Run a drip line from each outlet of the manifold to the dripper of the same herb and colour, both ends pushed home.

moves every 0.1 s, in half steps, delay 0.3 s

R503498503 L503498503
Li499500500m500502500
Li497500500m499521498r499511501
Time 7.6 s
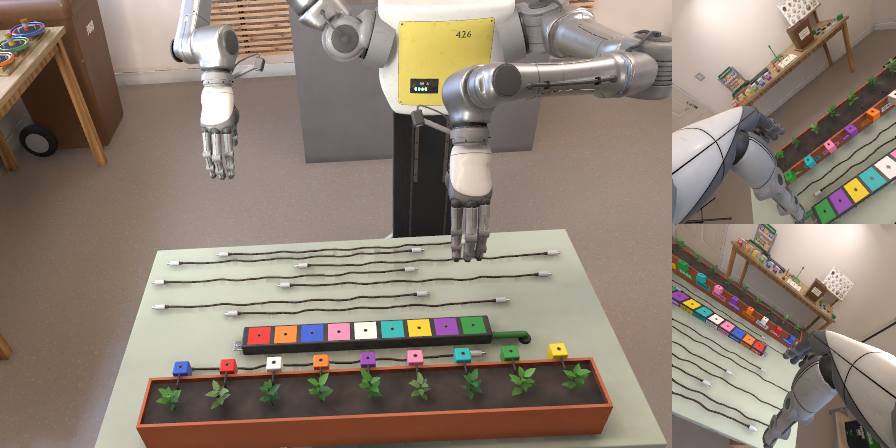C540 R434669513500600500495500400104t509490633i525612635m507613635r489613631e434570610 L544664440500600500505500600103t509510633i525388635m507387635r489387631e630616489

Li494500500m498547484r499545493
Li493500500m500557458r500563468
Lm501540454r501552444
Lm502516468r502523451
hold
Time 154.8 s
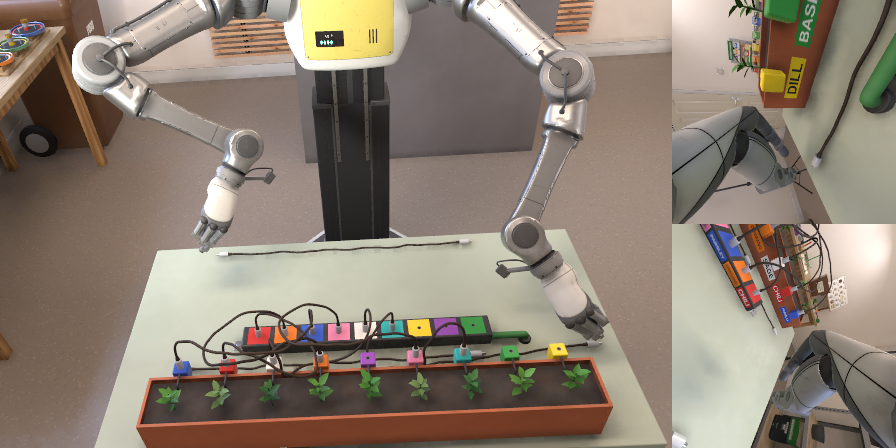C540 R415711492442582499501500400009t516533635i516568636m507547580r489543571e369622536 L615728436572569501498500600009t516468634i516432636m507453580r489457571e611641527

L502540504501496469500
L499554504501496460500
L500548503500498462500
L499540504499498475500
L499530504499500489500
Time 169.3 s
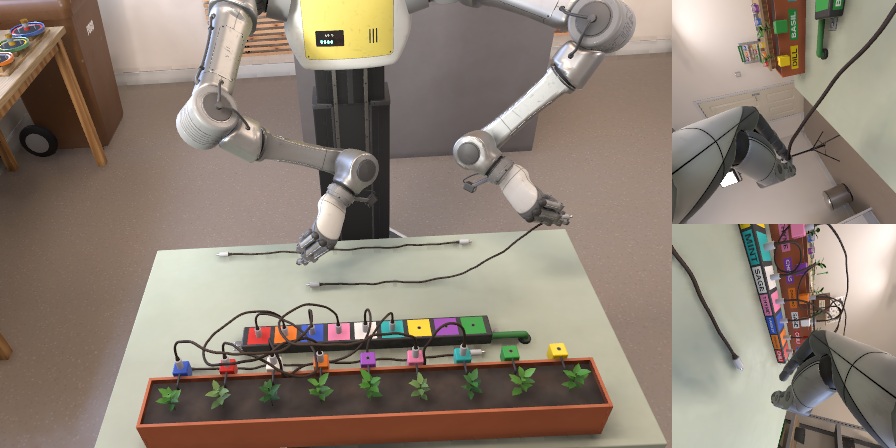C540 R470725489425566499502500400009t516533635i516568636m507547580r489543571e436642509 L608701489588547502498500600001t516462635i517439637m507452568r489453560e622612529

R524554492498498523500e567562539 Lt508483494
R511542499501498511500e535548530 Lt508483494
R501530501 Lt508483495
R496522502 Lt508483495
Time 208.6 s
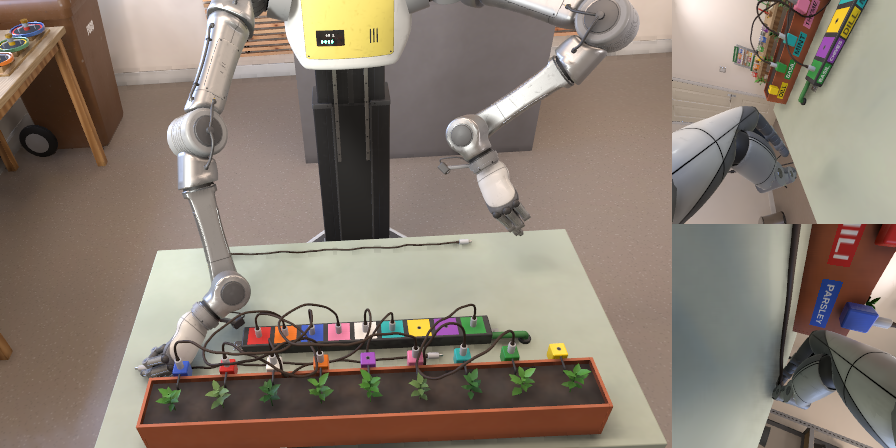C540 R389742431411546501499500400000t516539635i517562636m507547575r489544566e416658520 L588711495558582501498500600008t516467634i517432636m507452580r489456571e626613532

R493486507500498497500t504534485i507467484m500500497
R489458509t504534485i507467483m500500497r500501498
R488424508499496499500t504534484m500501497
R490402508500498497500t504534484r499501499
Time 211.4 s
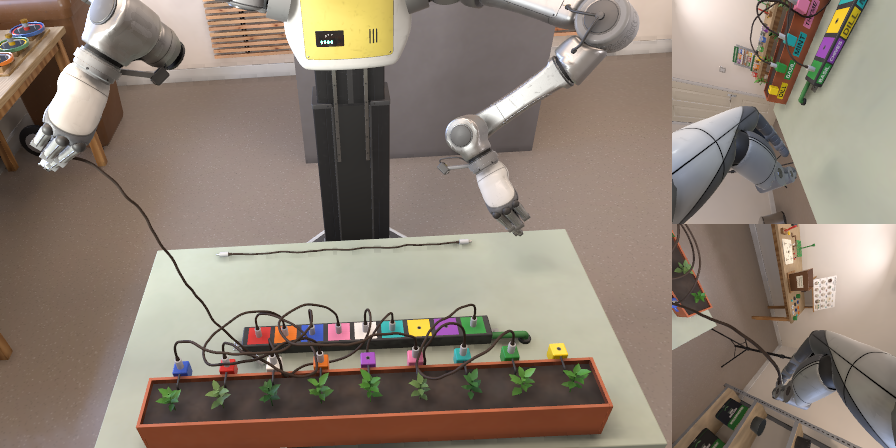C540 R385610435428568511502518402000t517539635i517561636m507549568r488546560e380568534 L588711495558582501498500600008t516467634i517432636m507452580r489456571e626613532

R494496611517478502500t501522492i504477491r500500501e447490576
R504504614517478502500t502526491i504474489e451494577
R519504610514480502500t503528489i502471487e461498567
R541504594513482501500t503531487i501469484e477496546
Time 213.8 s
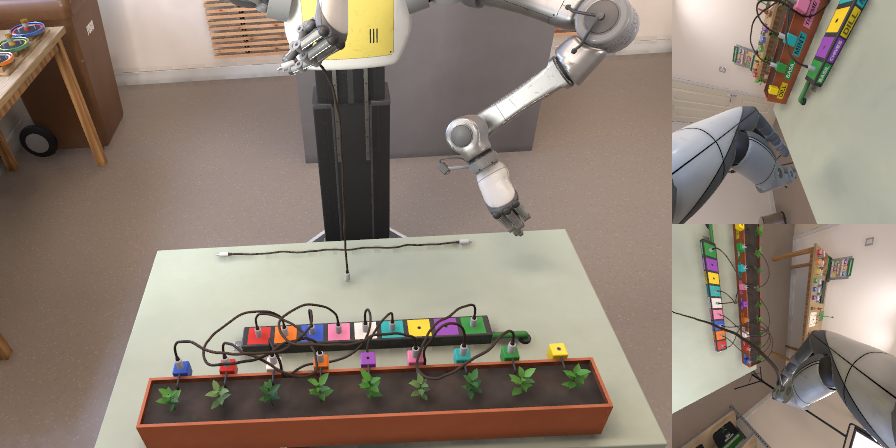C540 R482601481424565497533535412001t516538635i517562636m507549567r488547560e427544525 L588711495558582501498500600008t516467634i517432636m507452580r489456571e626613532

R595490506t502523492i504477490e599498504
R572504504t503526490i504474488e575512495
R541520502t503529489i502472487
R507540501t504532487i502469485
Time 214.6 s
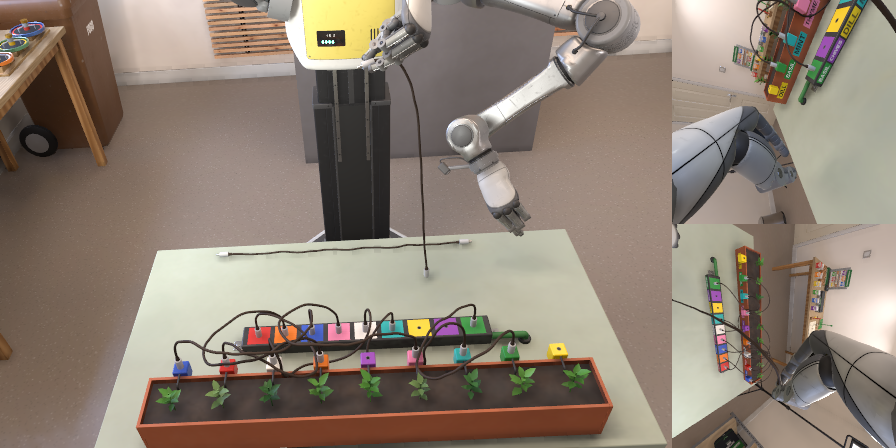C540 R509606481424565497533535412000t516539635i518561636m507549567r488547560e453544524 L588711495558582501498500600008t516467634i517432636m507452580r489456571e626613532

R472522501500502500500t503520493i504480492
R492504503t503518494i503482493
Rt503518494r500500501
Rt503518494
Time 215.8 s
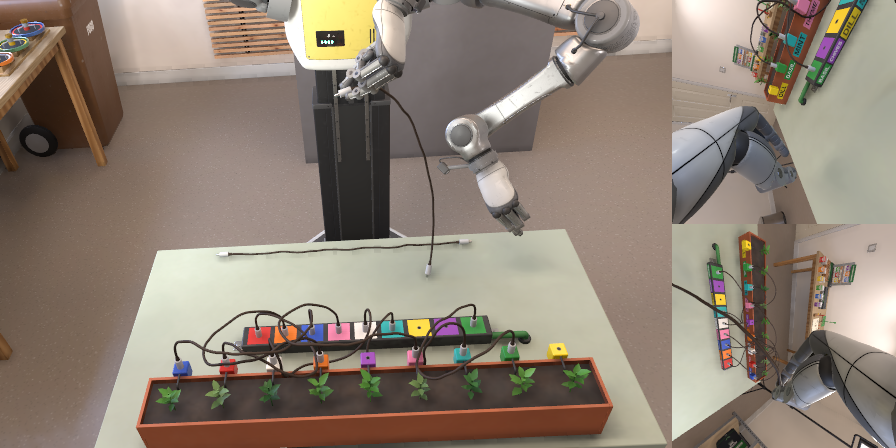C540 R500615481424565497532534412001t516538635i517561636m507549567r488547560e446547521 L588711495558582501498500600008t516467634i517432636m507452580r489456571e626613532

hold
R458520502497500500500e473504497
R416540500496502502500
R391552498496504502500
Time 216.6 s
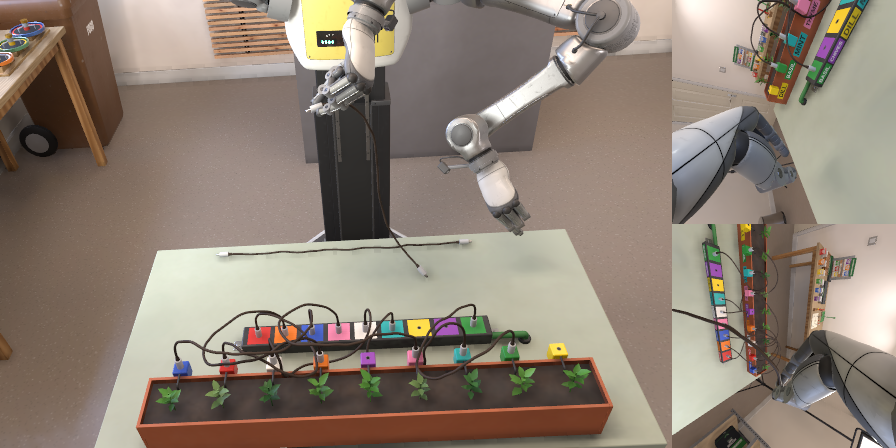C540 R481625480423564496531531410001t516538635i517561636m507549567r488547560e430550520 L587710495558582501498500600008t516467634i517432636m507452580r489456571e626613532

R395550499494504503500
R392552499494504503500
R395554499494504503500 L493498502
R400562503493504502500e432544509 L480502501
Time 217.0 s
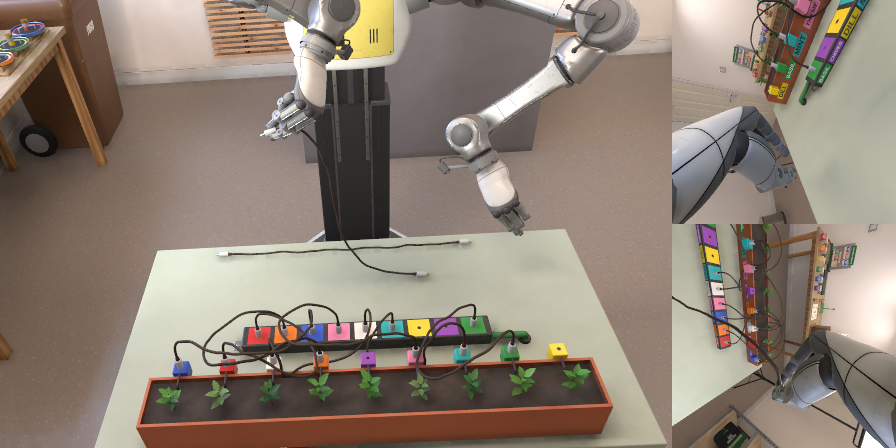C540 R460636479422563496528528408001t516538635i517561636m507549567r488547560e413555521 L588711495558582501498500600008t516467634i517432636m507452580r489456571e626613532

R405570506492506503500e444546505 L462504500500500497500
R411576508490508505500 L440508497500500494500
R414580508489508506500 L422512496500500492500e430532444
R415582509489508506500 L414514497500500492500e417540443
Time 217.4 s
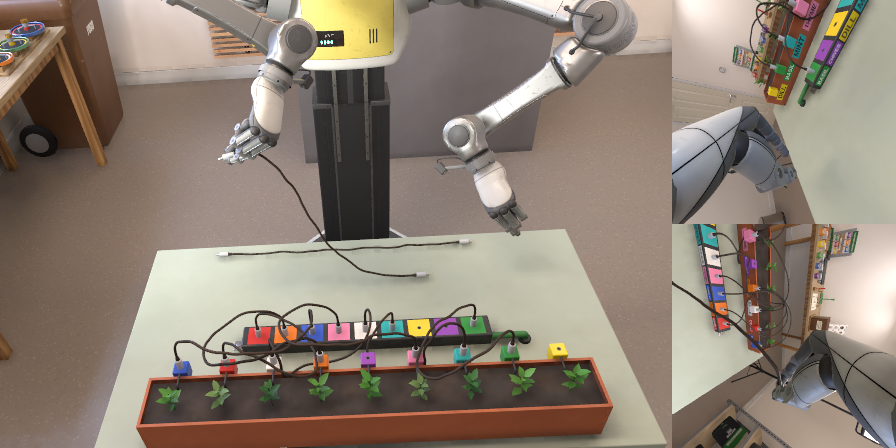C540 R439649479421561495524524406001t516538635i517561636m507549567r488547560e398564523 L584711495558581501498500600008t516467634i517432636m507452580r489456571e624615530

R415582509489508506500 L412512495500500492500e414540449
R417582511489508506500 L414514497501500493500e417540457
R421584512489508506500e452588508 L412512498501502493500e415538463
R426588513488510508500 L415514498500500494500e414536467
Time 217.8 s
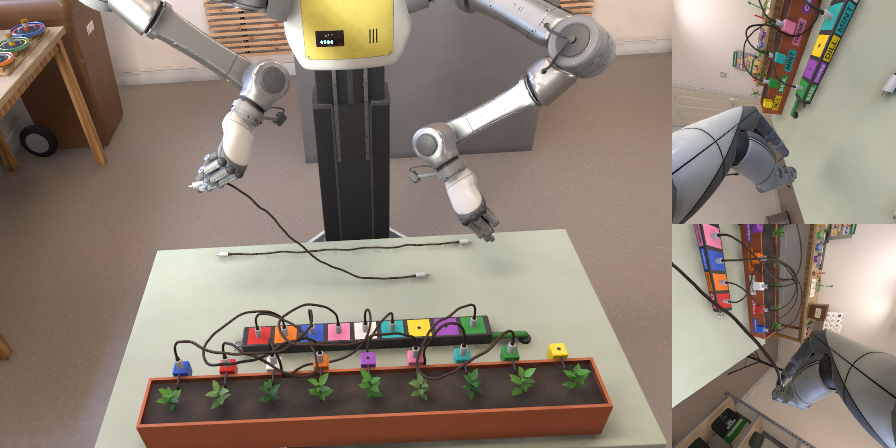C540 R421666480418557496518518403001t516538635i517561636m507549567r488547560e389576523 L568714493563578501498500600008t516467634i517432636m507452580r489456571e608623519

R427590515485510508500t503521493i504479491e468600506 L415514498498500493500
R434594516483512509500t503519494i504481493e475602504 L415514495498500493500
R438594517485512511500t502520493i503481492e485602502 L416514497501500493500e450522487
R452578513486510509500t503523492i502477490e500578497 L432510497501500496500e423512484
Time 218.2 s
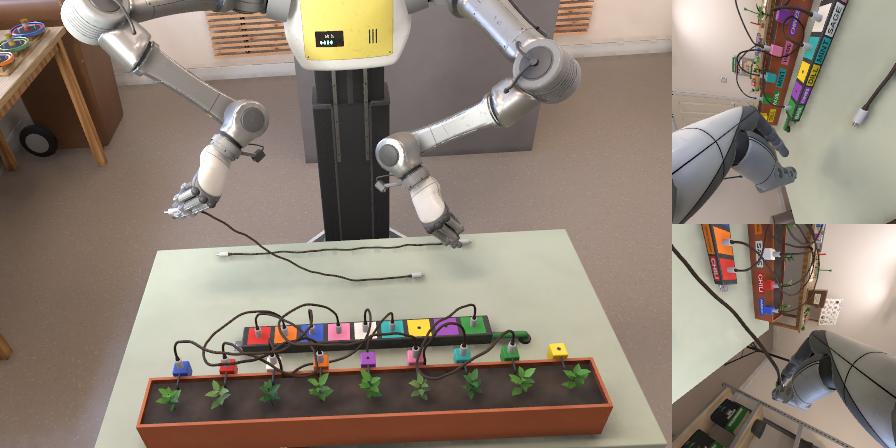C540 R405683483415553497510510401001t516538635i517561636m507549567r488547560e381594524 L550717492566575501498500600008t516467634i517432636m507452580r489456571e590630512

R468554511490508508500t504526490i503474488 L452508499498500496500e427492482
R485528508494504503500t504529489i505472487 L476504500e456486486
Rt504526491i504475489 L493500502500500500500e484496496
Rt503518494i503482493r500500499 L503498503
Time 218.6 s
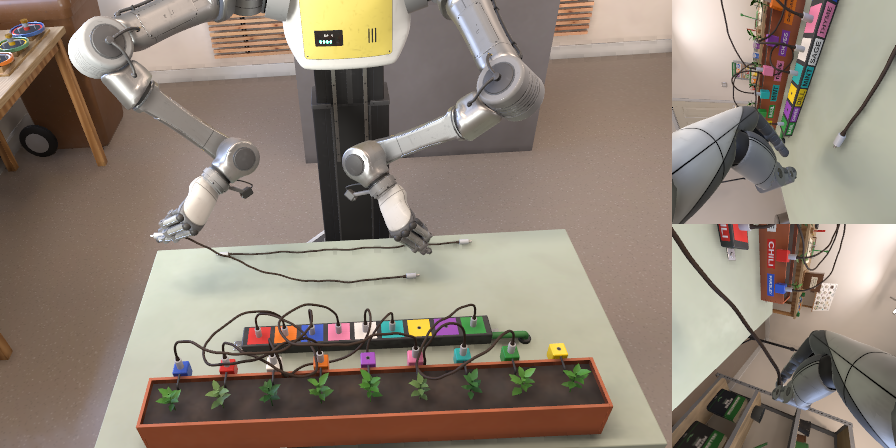C540 R394700485412547499502501400001t516538635i519561636m507549567r488547560e379611525 L536720491570572501498500600008t516467634i517432636m507452580r489456571e574634509

Rt503518494
Rt503518494
Rt503518494
R503498500 L503500500
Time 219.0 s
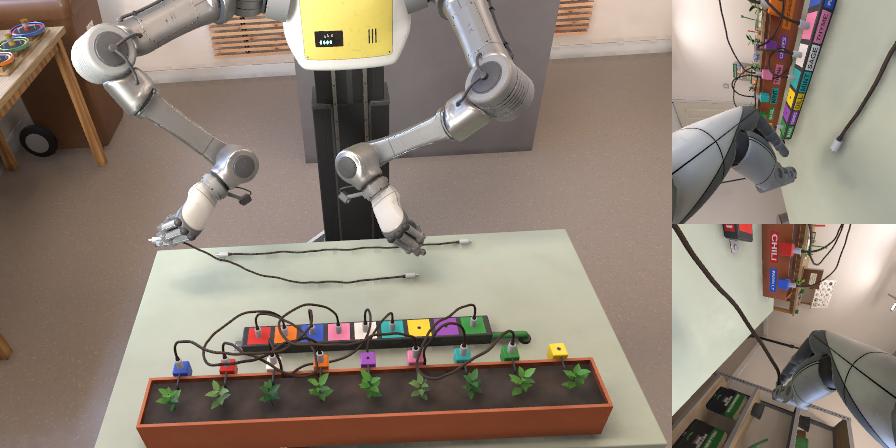C540 R394701486412547499501500400001t516538635i518561636m507549567r488547560e379611525 L535720491570572501498500600008t516467634i517432636m507452580r489456571e572633508

R507498501 L507500501
hold
hold
hold
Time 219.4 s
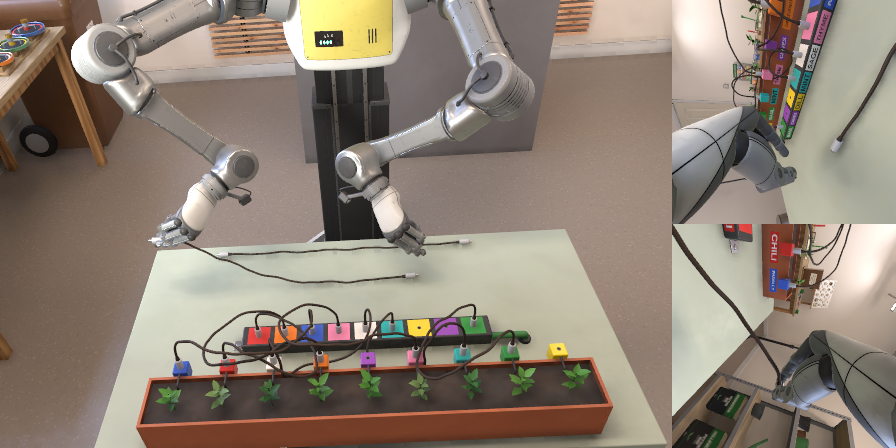C540 R394701485412547499501500400001t516538635i518561636m507549567r488547560e380612524 L535720491570572501498500600008t516467634i517432636m507452580r489456571e573633508

hold
L490524499499500489500
L480548498500500476500
L472562498500498470500
L473560497502498472500e410558518
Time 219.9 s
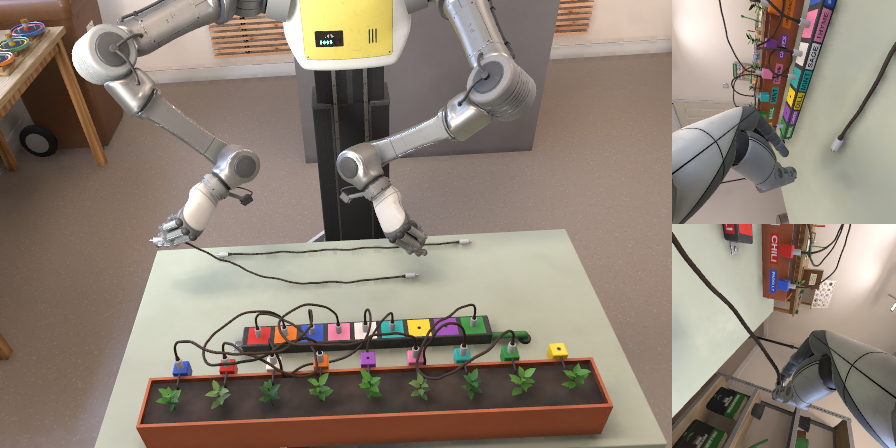C540 R394701485412547499501500400001t516538635i518561636m507549567r488547560e380612524 L535720491570571501498500600008t516467634i517432636m507452580r489456571e571634508

L474562498502498472500e409558525
L477558498499500475500
L486546501498500485500
L496534502
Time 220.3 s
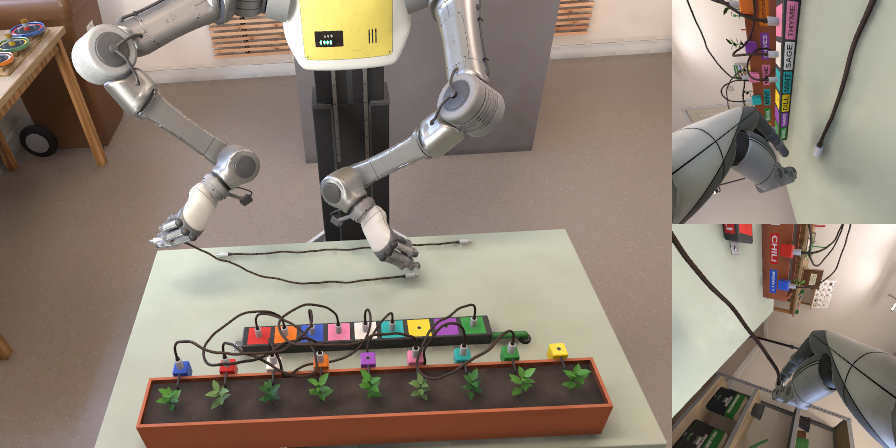C540 R394701485412547499501500400001t516538635i518561636m507549567r488547560e380612524 L530732490583555503496499600008t516467634i517432636m507452580r489456571e552647512

L503526503
L503520503
L501512501
Rt505518494i502482493r500500501 L500510503t500499500i500502500
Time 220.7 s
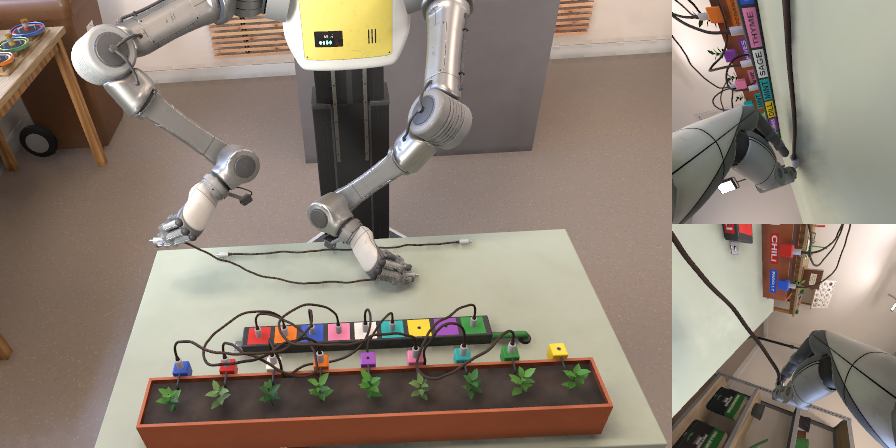C540 R394701485412547499501500400001t516538635i518561636m507549567r488547560e380612524 L528741490589546504496500600008t516467634i517432636m507452580r489456571e545655517

Rt505518494 Lt501495500i501505500
Rt505518494
Rt505518494 Lt501494500i501506500
Rt505518494 Lt501493499i501507499
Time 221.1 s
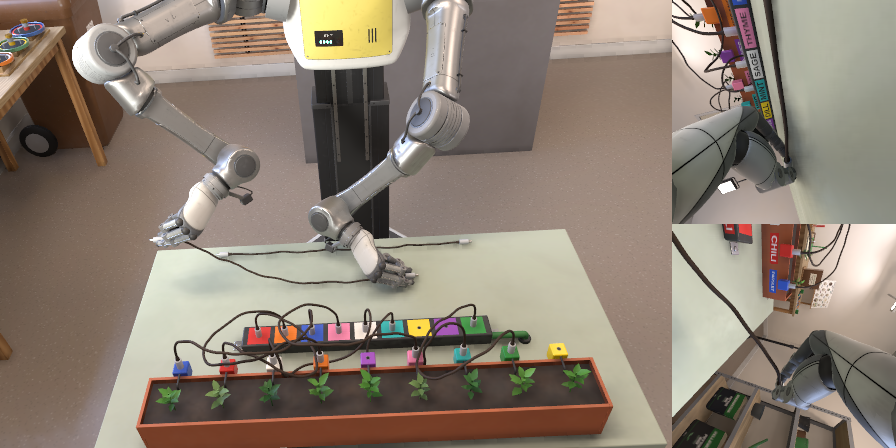C540 R394701486412547499501500400001t516538635i518561636m507549567r488547560e380612524 L528742490589546503496501600008t516468634i516433636m507453580r489456571e545655517

Rt505518494 Lt501492499i501508499
Rt505518494 Lt501491499i501510499
Rt505518494 Lt502490499
Rt505518494 Lt502489499i502510498
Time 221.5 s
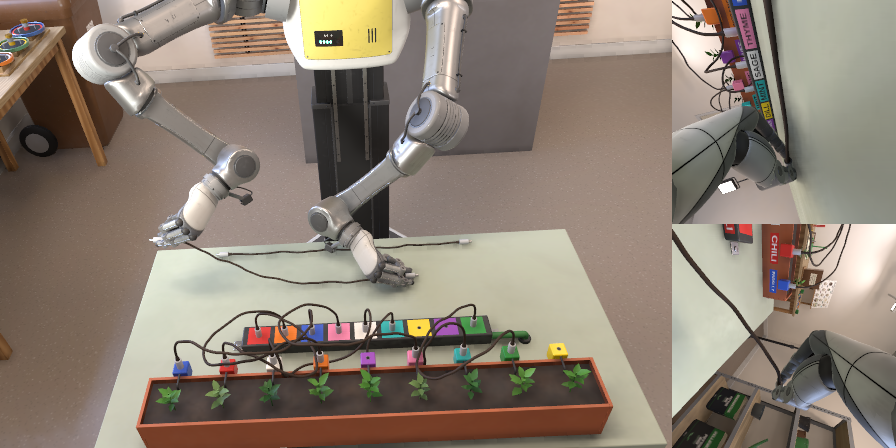C540 R394701485412547499501500400001t516538635i518561636m507549567r488547560e380612524 L528742489589546503496501600008t516467635i516434637m507453580r489456571e545655517

Rt505518494 Lt502488498
Rt505518494 Lt502491498
Rt505518494 Lt502482495i503517495m500500499r500500499
Rt505518494 Lt503475491i504525491m500500496r500500497
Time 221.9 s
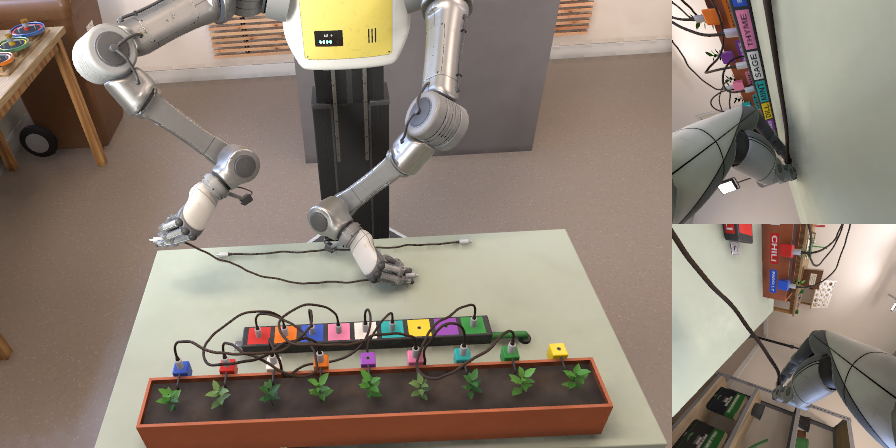C540 R394701485412547499501500400001t516538635i518561636m507549567r488547560e380612524 L527742489589546503496501600005t516466637i517437637m507453580r489456571e544655517

Rt505518494 Lt504470489i506529488
Rt505518494 Lt503473490m500500497r500500497
Rt505518494 Lt503473490i502528488m500500497r500500497
Rt505518494 Lt503473490m500500497r500500497
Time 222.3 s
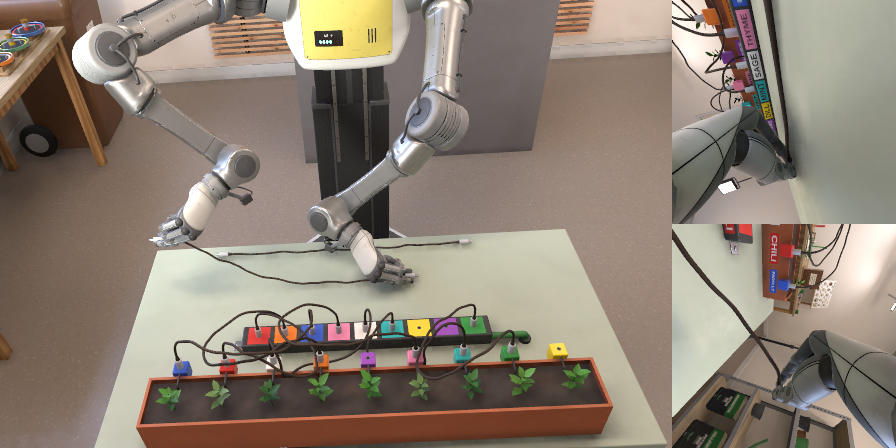C540 R394701486412547499501500400001t516538635i518561636m507549567r488547560e380612524 L528741489589545503496502600000t516463636i520440637m507452577r489456569e545655517

Rt506518494 Lt503473490m500500497r500500497
Rt506518494 Lt503473490m500500497r500499497
R503496500t506518494 L503510506t504470488i506531486m500500497r500499497
R505490494497502494500t506518495 L509498502499498510500t504466486i506534484m500500497r500499497
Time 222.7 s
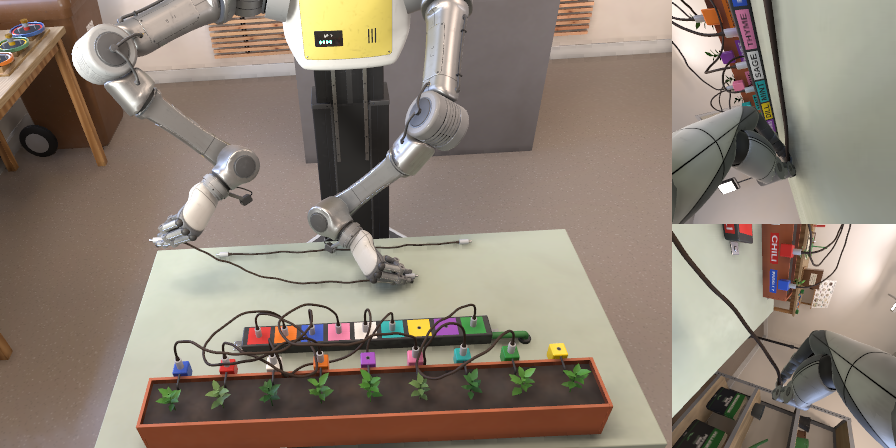C540 R394701485412547499501500400001t516538635i518561636m507549567r488547560e380612524 L528742489589546503496501600000t516462636i517440637m507452573r489456566e545655517

R512482490494506486500t506518495i503483494 L517482499495494517500t504466485i507535483m500500497r500499498
R520472481492508476500t506518495 L531458493488490525500t504466485m500499498r500499498e560458473
R527462476489510468500t506518494 L538436488484486529500t504465485r500498499e576444470
R531460472486512465500t505517495i501482493 L542428484482484532500t504465485m500499499e587440473
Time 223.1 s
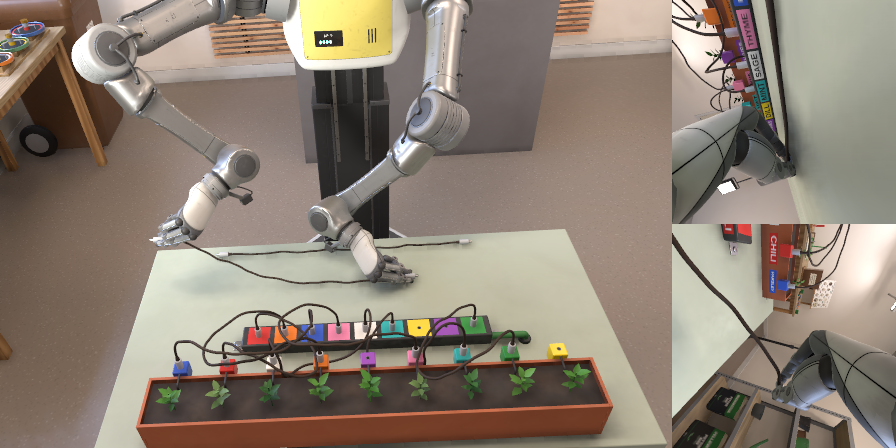C540 R395700484413549499500499400001t516538635i518561636m507549567r488547560e379611525 L528742489587549504495501600000t516462635i517440637m507452570r489455562e548654516

R534462466486512465500t506517495 L543430480482484532500t504465485e581432477
R538464459487512464500t506517495 L548436477484484532500t504465485e574422478
R540466456489510465500t506517494 L550440475484484532500t504465485e579428488
R546468453486510465500t506517494 L553442475484484532500t504465485e589442500
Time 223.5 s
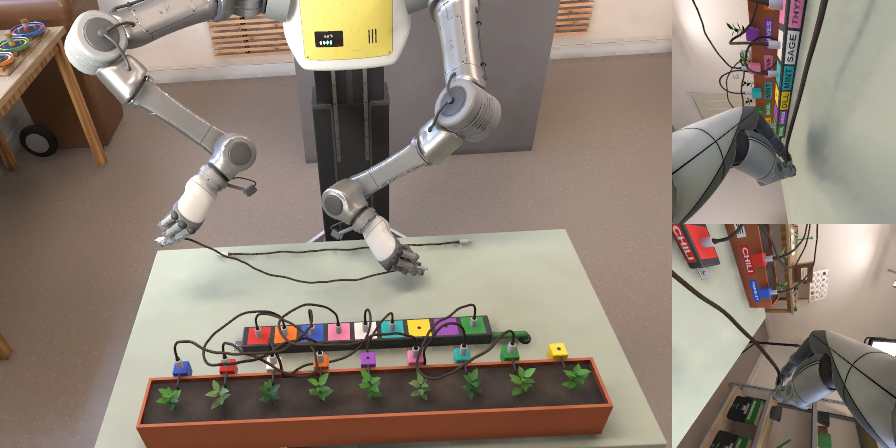C540 R401694479426567501491491401001t516538636i517562636m507549567r488547560e376605528 L535730486574567505485510598000t516462635i517440637m507451568r489453560e565641510

R550468451486512465500t506517494 L553442475483486530500t504465485e591452510
R557470449486512465500t506519494i503481493 L551446474483486530500t504465485e588456516
R561470448486510465500t506522493i504478491 L548450471483484533500t503473489i505528488e586460522
R566474446487510464500t507525491i505476489 L545454471483484533500t502481494i503520493r500500499e582464526
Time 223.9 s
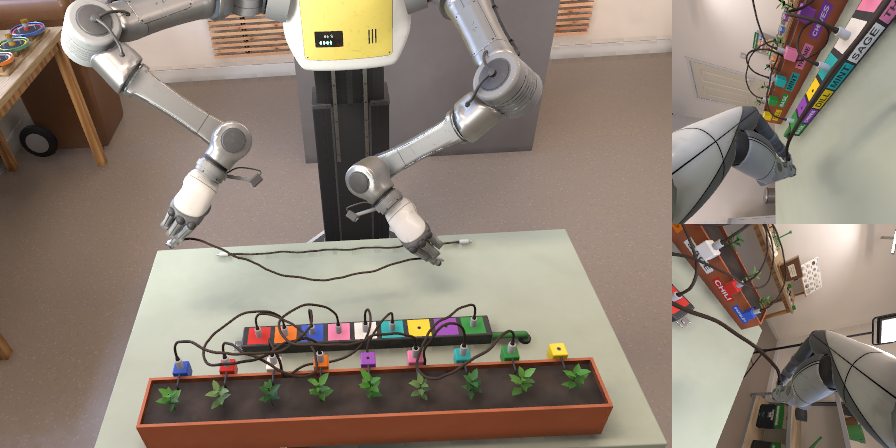C540 R410689469445584499481486403001t516538635i517561636m507549567r488547560e375601528 L544719481557582503471516594000t516462635i517440637m507451568r489453560e583628509

R570474444487512464500t507528490i506473488 L543454471483486530500t502481494i503519493
R575476444486512465500t507530488i506471486 L537456471483486530500t502481494
R580478445486510465500t507533486i506468484e535514470 L534460472483484533500t502481494e565492535
R584482447486510465500t507533486e540516468 L528464472483486533500t502481494r500500501e561498537
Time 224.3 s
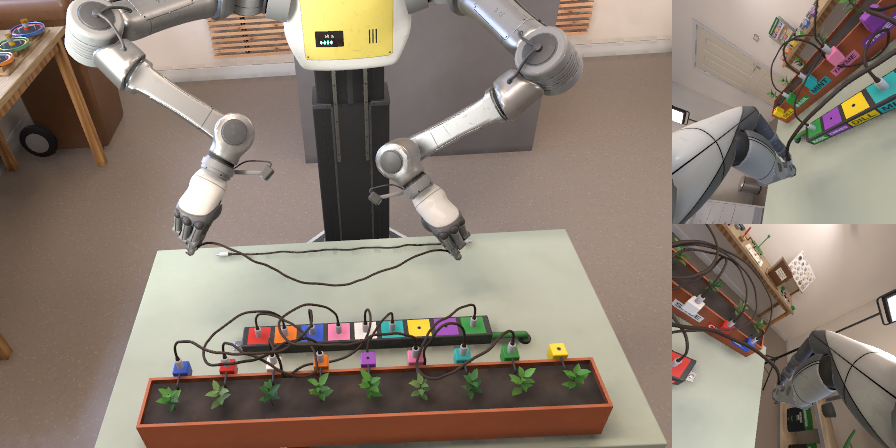C540 R424684457468594495468484406001t516538635i517561636m507549567r488547560e379601525 L553709474536593497457519588001t516463636i517440637m507451568r489453560e601620515

R588482448486512465500t507533486e540520468 L523466472483486530500t502481494
R590484449486512465500t507533486i506468484e545530468 L513470474483486530500t502481494
R593486452486510465500e548532468 L506472476482486532500t502481494
R594488456487510467500e552532469 L500474476483486533500t502481494
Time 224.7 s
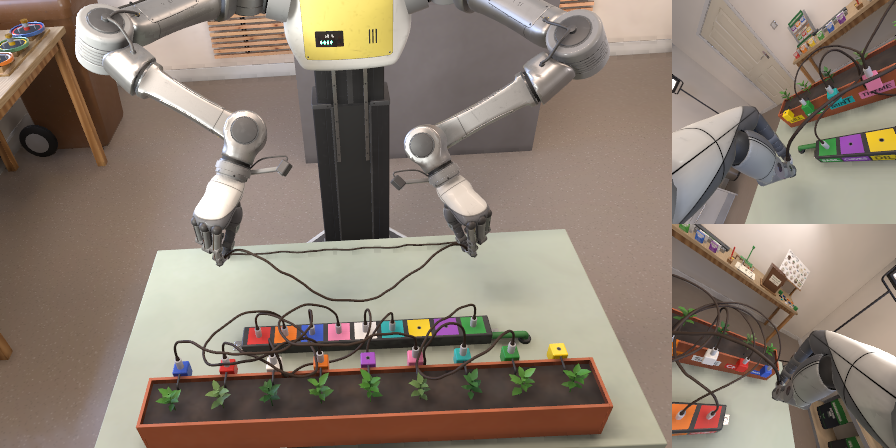C540 R441680445491599488457485411000t516539635i518561636m507549567r488547560e387604519 L558701468515598489444518581001t516463636i517440637m507451568r489453560e614617522

R597488459487510467500e558536469 L495476479484486532500t502481494
R599490460486512465500e557544473 L488482481483486530500t503479493i504521492
R599494463486512465500e562544473 L482484481483486530500t502481494i503520493
R599500469487510469500e565546476 L477492484486488528500t503479493i503521492
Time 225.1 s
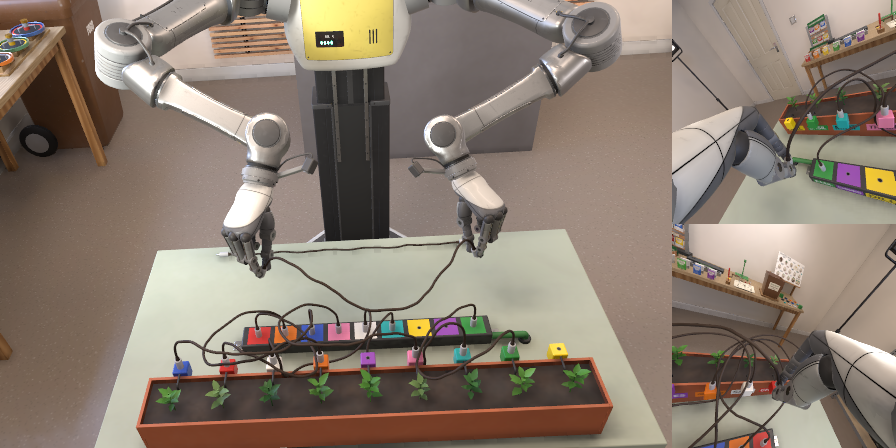C540 R462677434513597479447489416000t516539635i517561636m507549567r488547560e397610513 L558696461494597478433512573001t516463636i517440637m507451568r489453560e620617527

R598500470488508475500e573540477 L474494481487490523500t503481494i502520493
R582520472491506483500e576542480 L474516481492492515500t502481494
R567540474495502490500 L477534481495496509500t503481494
R546562480 L477560481i502519493
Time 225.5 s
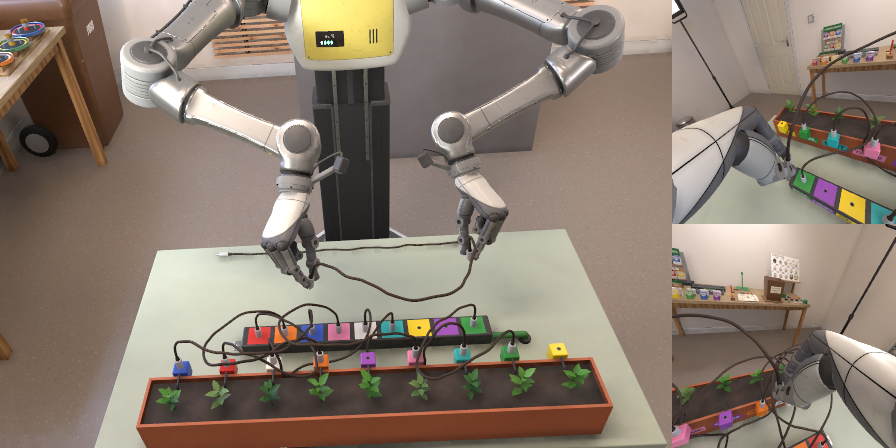C540 R484676426533589470438496421000t516539635i517561636m507549567r488547560e410618508 L554693457477591466424505565001t516463636i519440637m507451568r489453560e621622528

R532578483 L478578480t503478493i502520493
R522588485e554558503 L481586480t503478493i503520493e462576495
R519590485e555556505 L482586481t504475491i505523491e462590506
R514582488e550552508 L485580487t504472489i505526489e465582509
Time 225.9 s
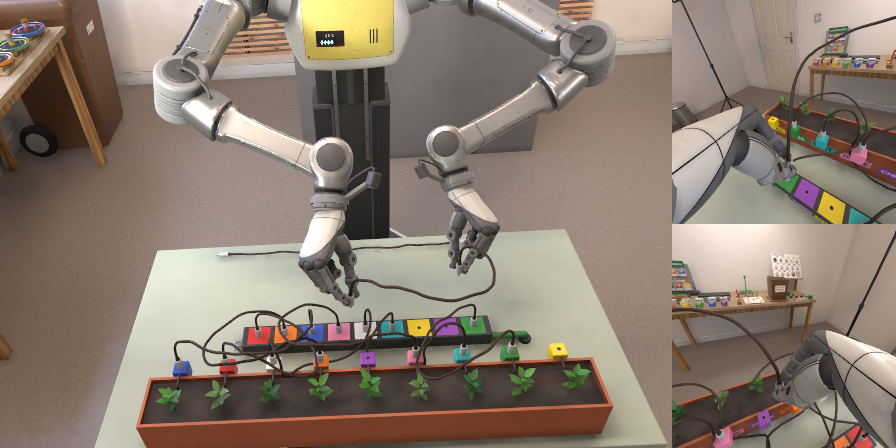C540 R497685420538587467437498423000t516539635i517561636m507549567r488547560e422628506 L549702452473589463423502563001t516463636i517440637m507451568r489453560e615631526

R510570492e543548509 L490568491t505469488i506528488e466560504
R504550498e533536508 L491548495t505467486i506532485e473536500
R501532501e522524506 L496530499t505465484i507535483e482522499
R497514503t507530488i506471486 Lt505468487i506532486
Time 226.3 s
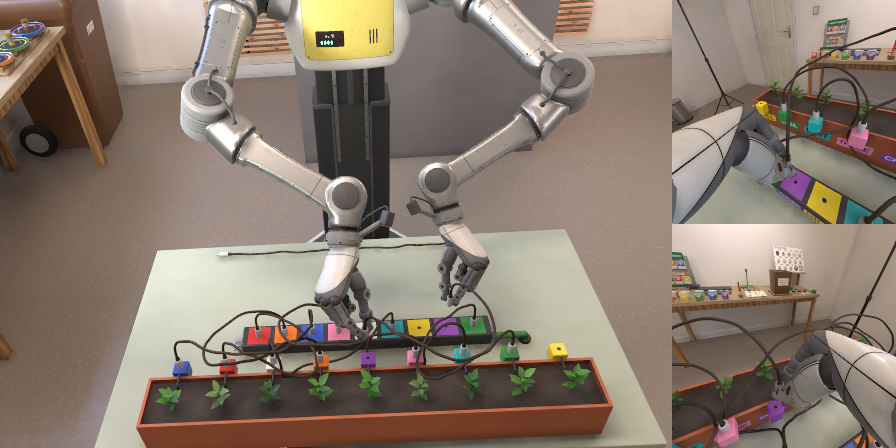C540 R501703416538586467437498422000t516539635i517561636m507549567r488547560e432638507 L546720448473589463423502563001t516462635i517440637m507451567r489453560e609646527

Rt506521492i504479491r500500499 L499502501t503477492i504524491r500500499
Rt506517495i503483494 Lt503482494i503519493
Rt506517495 Lt503481494
Rt506517495
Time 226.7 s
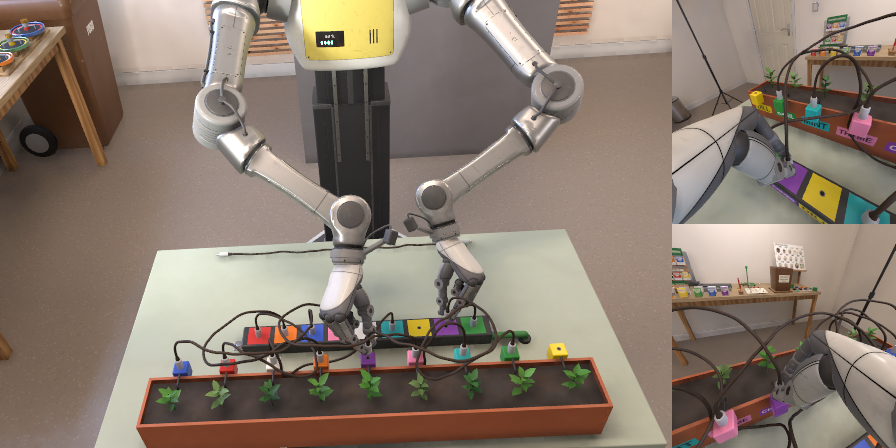C540 R502709416537586467437497422000t516538635i517561636m507549567r488547560e433641508 L545725447473589463423502563000t516462635i517440637m507451567r489453560e607649528

Rt506517495
Rt506517494
R496498504t506517494 L497496503
Rt506517494r500500501
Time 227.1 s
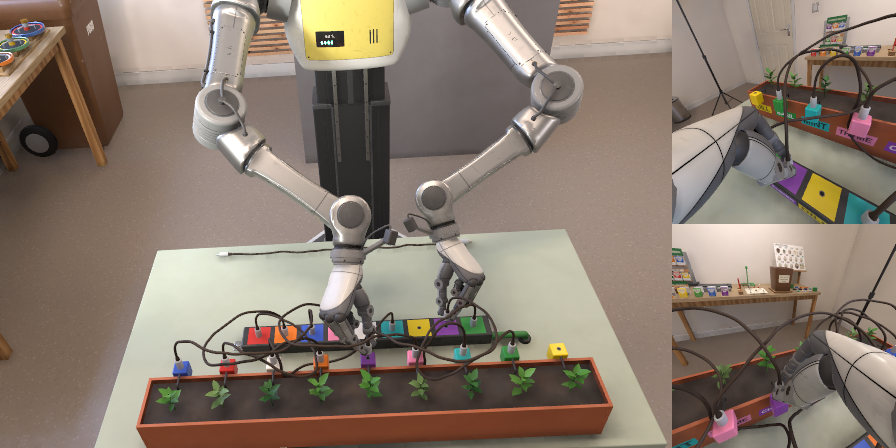C540 R502709416537586466437497422001t516538636i517562636m507549567r488547560e433641508 L545726447473589463423503563001t516463636i517440637m507451568r489453559e607649527

Rt506517495i503482493
Rt506517495
Rt506517495
Rt506518495 L499500501
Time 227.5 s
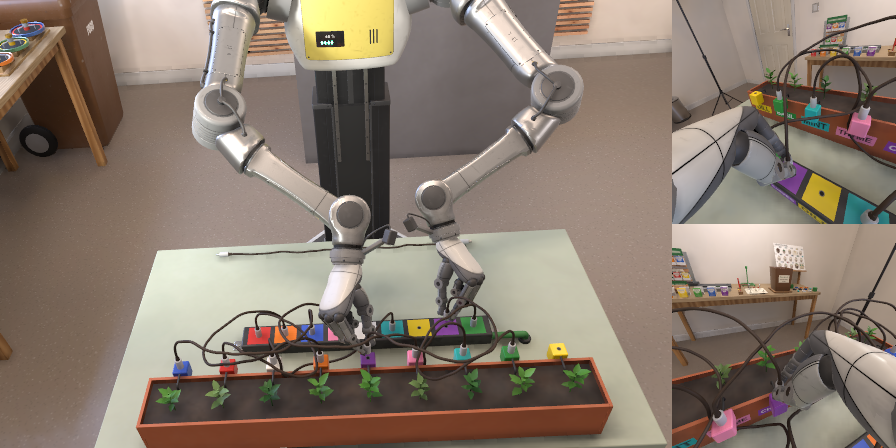C540 R501709416537586466437497422001t516538635i517562636m507549567r488547560e433641508 L545725447473589463423503563001t516463636i517440637m507451568r489453559e607649527

R500500506499500499500t506518495 L499506501499500499500e492516503
R499504507t506518494 L499512501e492526509
R499508504t506518494 L500514503e492528512
R499510501t506518494 L500510503e492522509
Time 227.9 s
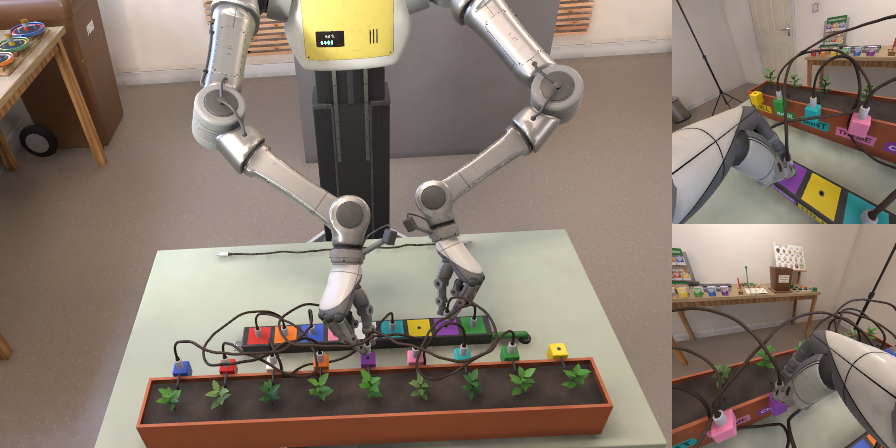C540 R501709416537586466437497422001t516538636i518561636m507549567r488547560e433641508 L545726447473589463423503563001t516463636i517440637m507451568r489453559e607650528

R500510503t506517494 L499508501
R499510504t506517495 L499508501
R497506503t506517495 L497508503
R497504503t506517495
